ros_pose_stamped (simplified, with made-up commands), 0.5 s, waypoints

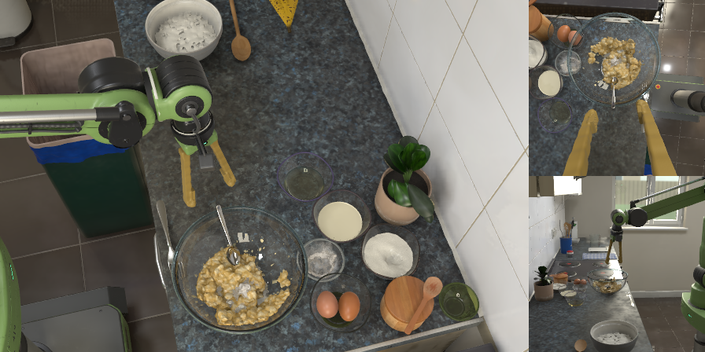R 611 -5 231, 7 -15 -99, -95 -30 -2, 65. Camera 559 -555 1241, 13 47 -87, 97 -24 2
pose: {position: {x: 0.6114, y: -0.0054, z: 0.2309}, orientation: {x: 0.803, y: -0.590, z: 0.072, w: 0.042}}
gripper: {position: 0.0654}

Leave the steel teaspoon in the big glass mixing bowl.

pose: {position: {x: 0.5931, y: 0.0212, z: 0.2433}, orientation: {x: 0.810, y: -0.536, z: 0.201, w: 0.131}}
gripper: {position: 0.0817}
